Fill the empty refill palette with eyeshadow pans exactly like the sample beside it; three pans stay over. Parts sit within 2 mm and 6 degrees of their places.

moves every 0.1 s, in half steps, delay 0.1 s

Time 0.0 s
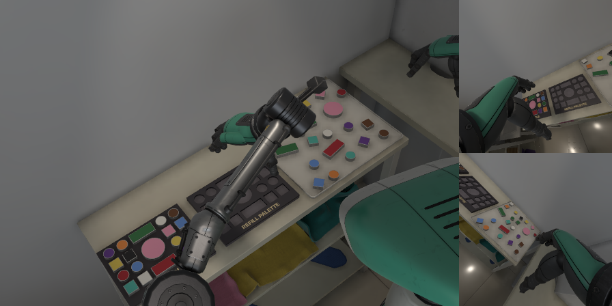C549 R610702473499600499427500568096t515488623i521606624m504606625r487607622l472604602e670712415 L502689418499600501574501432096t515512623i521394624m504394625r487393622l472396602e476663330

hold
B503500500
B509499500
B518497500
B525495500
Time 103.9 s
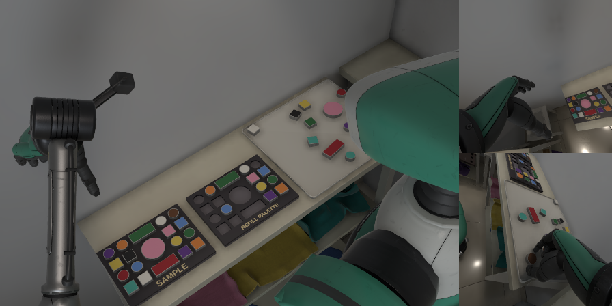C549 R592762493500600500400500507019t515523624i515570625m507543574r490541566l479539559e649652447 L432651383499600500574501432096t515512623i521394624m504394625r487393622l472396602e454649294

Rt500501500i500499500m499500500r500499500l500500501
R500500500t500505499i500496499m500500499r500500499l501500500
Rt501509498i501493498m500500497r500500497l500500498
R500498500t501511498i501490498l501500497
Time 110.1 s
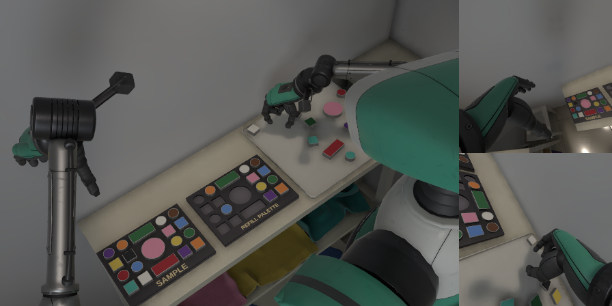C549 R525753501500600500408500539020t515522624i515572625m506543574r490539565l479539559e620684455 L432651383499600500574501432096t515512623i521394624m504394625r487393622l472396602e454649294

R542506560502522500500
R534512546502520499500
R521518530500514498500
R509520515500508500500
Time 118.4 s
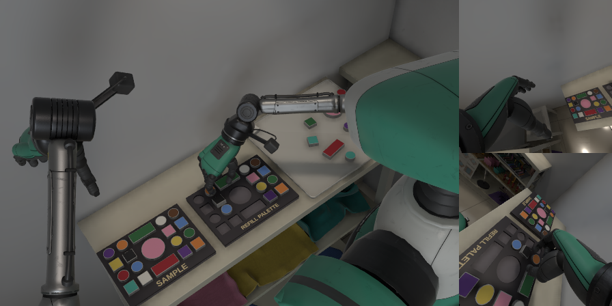C549 R484754451496600504421500439020t515523624i515571625m506544568r490541560l478540554e584695450 L432651383499600500574501432096t515512623i521394624m504394625r487393622l472396602e454649294

R537498582509492506500
R537498588508492508500m500499503r500501503
R537500590510494509500m500500502r500500502
R537500590511494507500
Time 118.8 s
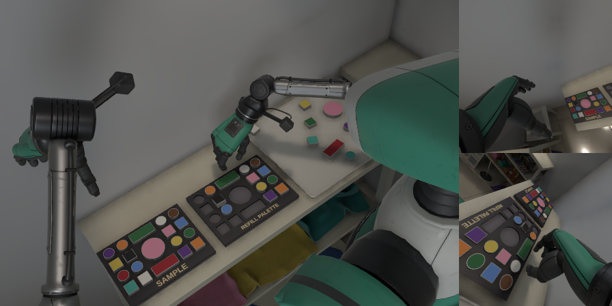C549 R491753469490599511424499435020t515523624i515572625m506543573r490540565l479539559e589693452 L432651383499600500574501432096t515512623i521394624m504394625r487393622l472396602e454649294

R539500590509492506500r500500501
R537500588509492506500e499484510
R536500586510494509500e495484511
R536502584511494507500
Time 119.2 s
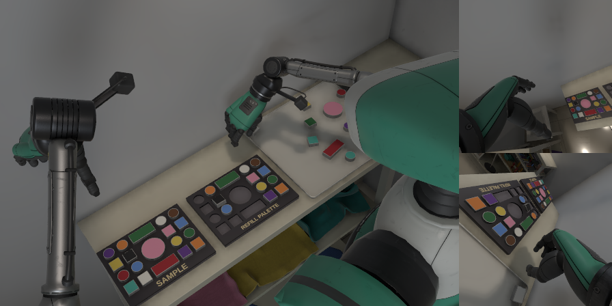C549 R499753488483597516428499431020t515523624i515572625m506543574r490540566l479539559e590690454 L432651383499600500574501432096t515512623i521394624m504394625r487393622l472396602e454649294

R532506570509494506500
R524514552509494506500
R514520533507494506500
R507520520
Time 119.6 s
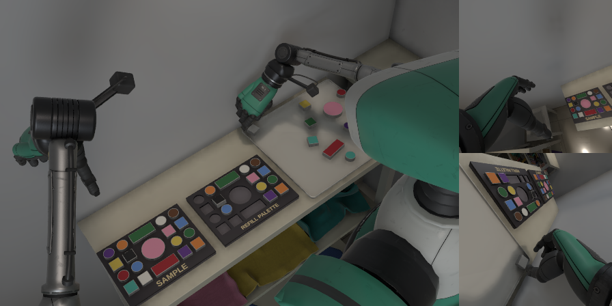C549 R505755502477595521431499428020t515523624i515572625m506543574r490540566l479539559e587688455 L432651383499600500574501432096t515512623i521394624m504394625r487393622l472396602e454649294

R502514507
R500506502502500500500
R500500500
hold
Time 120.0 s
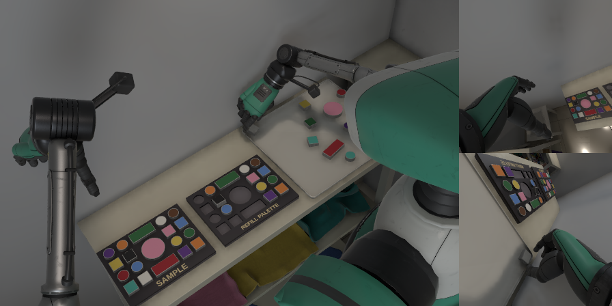C549 R505758504475594522432499427020t515523624i515572625m506543574r490540566l479539559e584688454 L432651383499600500574501432096t515512623i521394624m504394625r487393622l472396602e454649294

hold
hold
R499488498t500501500
R499476496t500505499i501495499m500500499r500500499l500501499
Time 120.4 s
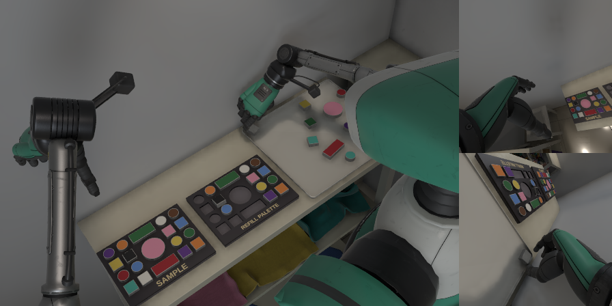C549 R505757504475594522432499427020t515523624i515572625m506543574r490540566l479539559e584688454 L432651383499600500574501432096t515512623i521394624m504394625r487393622l472396602e454649294

R498474491500504500500t500500501i500500501m500500501r499500500l500501500
R494478484498508500500t500504500i500496500m500500499r500500499l500500499
R488484474497518497500t499497501i499502501m500500501r500500501l500500501
R484494465497526497500t500498500
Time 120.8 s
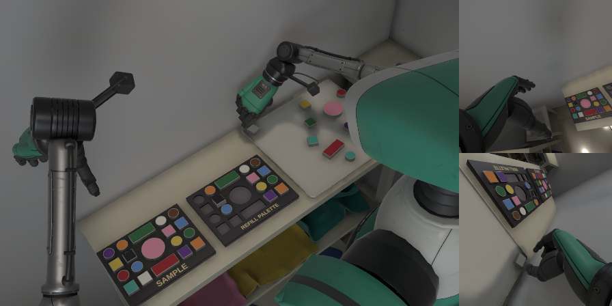C549 R504752501477595523428499430016t515525624i515570625m506543574r490540565l479539559e589689455 L432651383499600500574501432096t515512623i521394624m504394625r487393622l472396602e454649294

R483498461495532497500
R482498456494534499500
R480498456494536499500e531498502
R483500454492536498500
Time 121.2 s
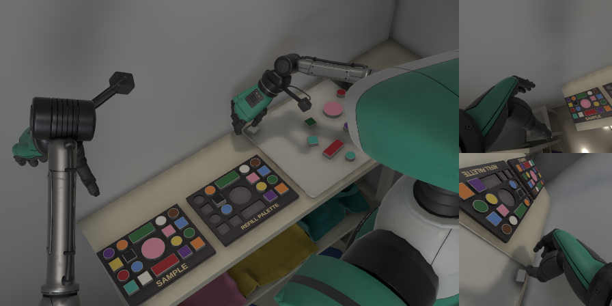C549 R501752493486596524414500449020t515523624i515571626m506543574r490540566l479539560e597690455 L432651383499600500574501432096t515512623i521394624m504394625r487393622l472396602e454649294

R480498456492536498500
R481500454492536498500
R480498456494536500500
R482498456494536500500
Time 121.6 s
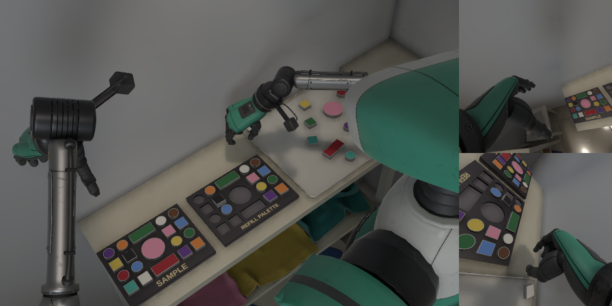C549 R497752484494597522403500474020t515523624i515571626m506543574r490540566l479539560e601690455 L432651383499600500574501432096t515512623i521394624m504394625r487393622l472396602e454649294

R482498456492536500500
R482498456492536500500
R482498458492536500500
R480498458492536500500e486516490
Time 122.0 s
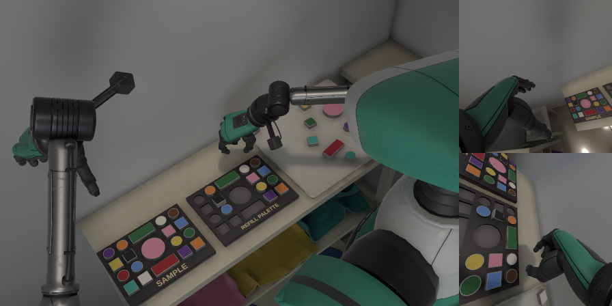C549 R494752474500598518400500501020t515523624i515571626m506543574r490540566l479539560e601693453 L432651383499600500574501432096t515512623i521394624m504394625r487393622l472396602e454649294

R482498458494536500500e483516487
R482500456494536500500e482522483
R482498458493536502500
R482498458493536502500
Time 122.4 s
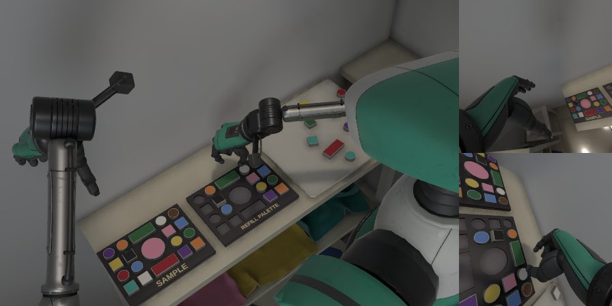C549 R490752465504599513404500528020t515523624i515571626m506543574r490540566l479539560e597697450 L432651383499600500574501432096t515512623i521394624m504394625r487393622l472396602e454648294

R482498458493536502500
R482498458495536503500
R482498458495536505500
R484498459495536505500
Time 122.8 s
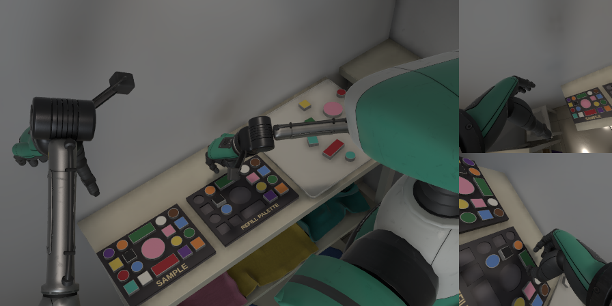C549 R486752456504600507415499552020t515523624i515571626m506543574r490540566l479539560e592702445 L432651383499600500574501432096t515512623i521394624m504394625r487393622l472396602e454649294

R484500459495536505500
R485500461495534503500e468516473
R488500468495532503500e469512476
R490500475497530503500e473510477
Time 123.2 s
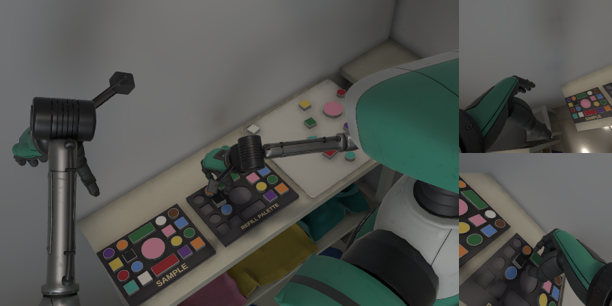C549 R483752447502600503431499573020t515523624i515571626m506543574r490540566l479539560e585707439 L432651383499600500574501432096t515512623i521394624m504394625r487393622l472396602e454649294

R494510484497522503500
R496516491498514501500
R499512496
R500504498
